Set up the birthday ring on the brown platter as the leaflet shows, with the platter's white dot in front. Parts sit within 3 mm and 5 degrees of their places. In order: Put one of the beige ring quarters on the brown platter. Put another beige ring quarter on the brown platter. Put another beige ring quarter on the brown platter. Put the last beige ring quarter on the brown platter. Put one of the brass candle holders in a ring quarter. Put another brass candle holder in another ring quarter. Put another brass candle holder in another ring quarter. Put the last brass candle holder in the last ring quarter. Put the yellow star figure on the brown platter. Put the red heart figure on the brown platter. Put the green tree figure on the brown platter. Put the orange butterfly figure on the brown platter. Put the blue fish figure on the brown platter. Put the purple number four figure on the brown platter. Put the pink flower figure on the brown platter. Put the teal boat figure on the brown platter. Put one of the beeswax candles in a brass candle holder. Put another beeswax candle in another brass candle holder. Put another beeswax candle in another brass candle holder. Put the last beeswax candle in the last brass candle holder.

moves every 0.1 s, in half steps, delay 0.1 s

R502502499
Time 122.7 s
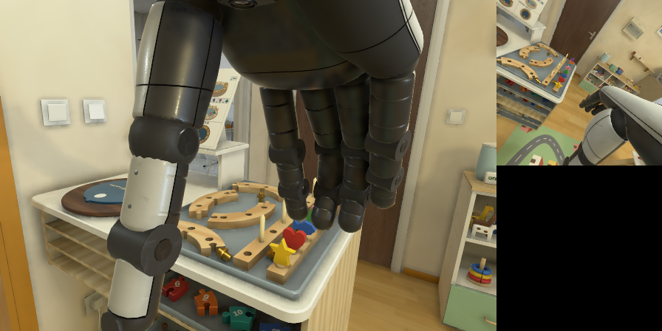C513 R501521294500600500564500577136t521485675i530648677m506649678r482650673l460647646e394412273

R502502499
Ri501500500m501500500r500485502l500497502
Ri503500500m502500500r501441491l502469509
Rm503500500r502416458l509424494
Ri503501500r503430424l510414454
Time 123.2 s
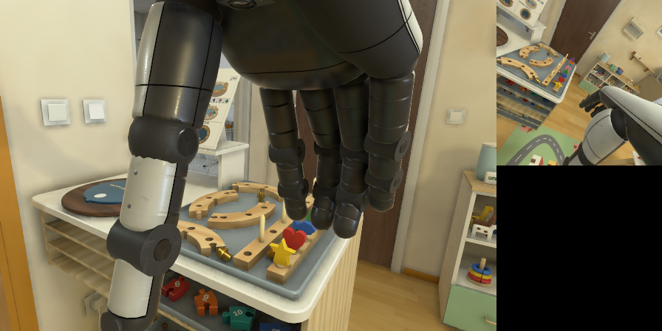C513 R501521294500600500564500577136t521485675i531648677m507649678r482626674l461638650e394412273

Rr501468434l507445436
Rr501494466l501486451
Rr501500492l500501478
Rr501500497l501501492
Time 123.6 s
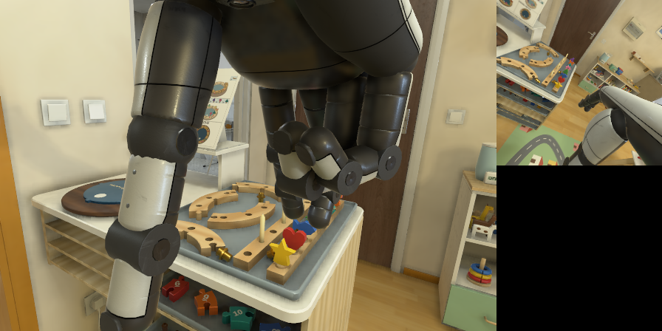C513 R501521294500600500564500577136t521484675i534648677m509649678r485557596l469555591e394412273

Rl501501496 B504499502
Ri500501500l501501498 B515495508
B529491516
B542488523
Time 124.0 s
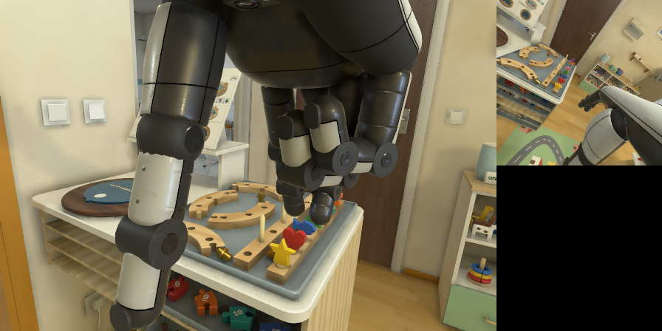C513 R502521297500600500563500578136t521484675i534648677m509649678r486557594l470556585e396412275

B550486527
B554485529
B554485530
B548487527
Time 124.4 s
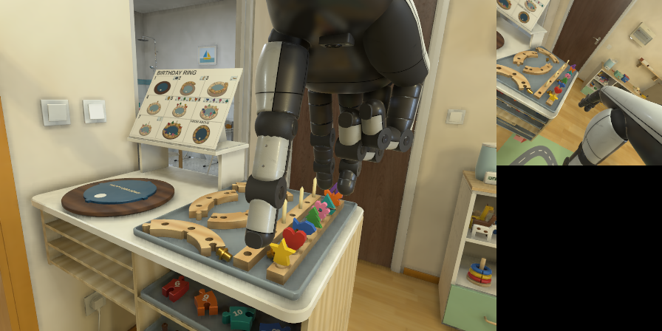C513 R518521319500600500557500582136t521484675i534649677m509649678r486557594l470556585e413412288

B539489522
B525493514
B511497506
hold
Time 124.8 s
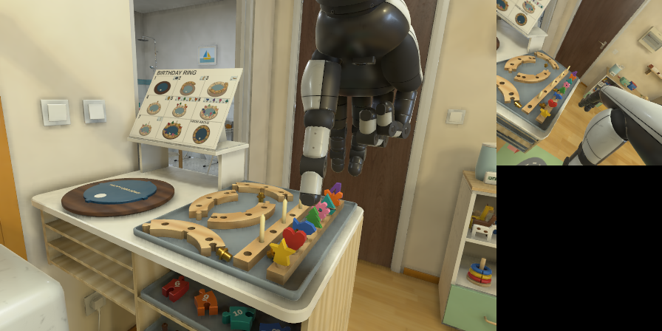C513 R529521340499600499551501586136t521484675i534649677m509649678r486557594l470556585e426412302

hold
hold
hold
hold
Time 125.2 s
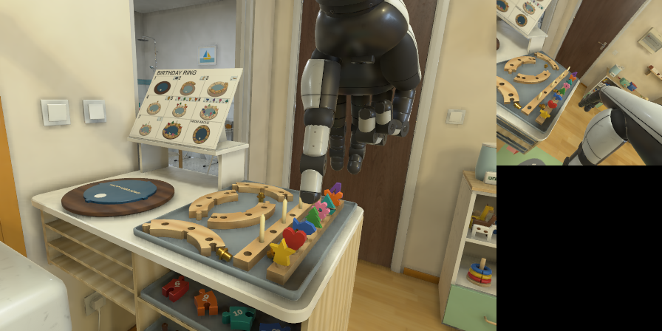C513 R528521339500600500551500586136t521484675i534649677m509649678r486557594l470556585e426412301

hold
hold
R502508499e483506500
R502520499e483518500
R502534499e483530500
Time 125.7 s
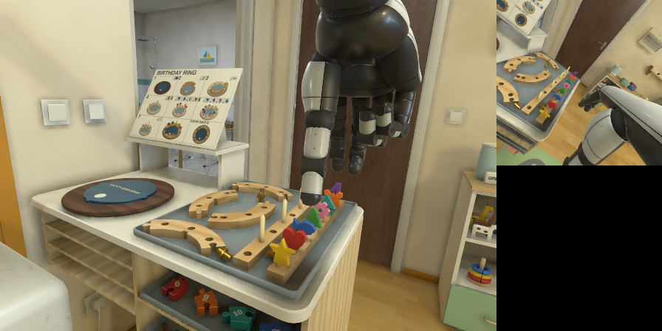C513 R528522339500600500551500586136t521484675i534649677m509649678r486557594l470556585e426412301

R503546498e486538501
R503556498e488540501
R502552499e487540499
R500544497e483540500
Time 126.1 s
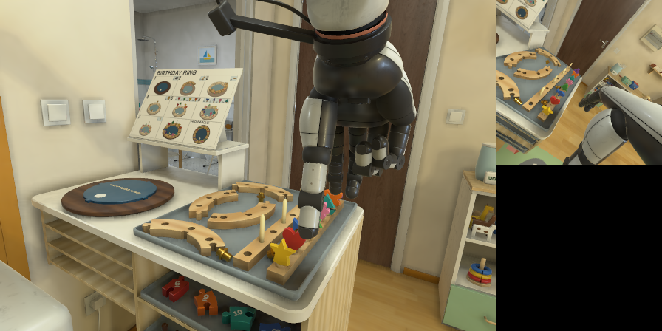C513 R528532339499600500551500586136t521484675i534649677m509649678r486557594l470556585e427420301

R500542497e482540498
R502542499e483538500
R502542499e483538500
R502542499e483540500
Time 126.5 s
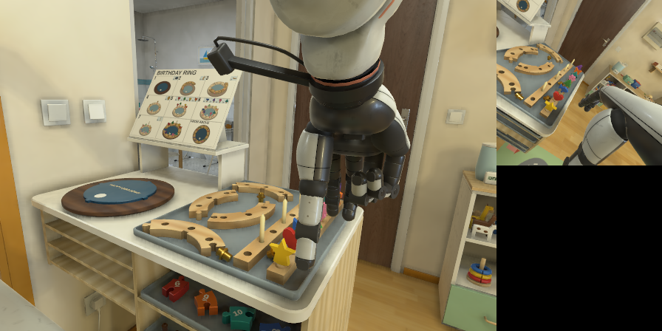C513 R528543339500600500551500586136t521484675i534649677m509649678r486557594l470556585e427432301

R503540498e483540500
R503542498e484540499
R502542499e483540500
R502542499e483540500
